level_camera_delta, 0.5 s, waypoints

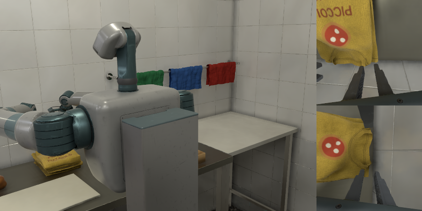R -560 577 1677, -29 91 30, -43 -40 81, 28. L -683 589 1587, -14 86 49, -78 21 -59, 27. Base. Camera 710, -1 24 97, 100 2 0

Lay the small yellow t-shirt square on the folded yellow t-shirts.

R492556504493520506500 L500540500500500500500 B500500500
